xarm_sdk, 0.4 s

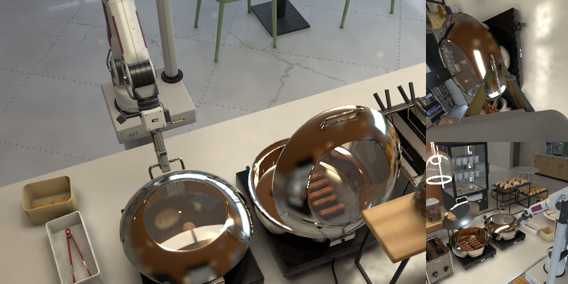R 490 -14 222, 55 -1 -83, -83 0 -55, 27. Camera 1410 -172 1390, -62 21 -76, 35 94 -2
arm.set_servo_cartesian([489.8, -13.8, 222.0, -146.4, -0.7, -90.1])
arm.set_gripper_position(158)

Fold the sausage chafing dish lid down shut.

arm.set_servo_cartesian([472.2, 3.1, 275.5, -145.0, -0.1, -89.4])
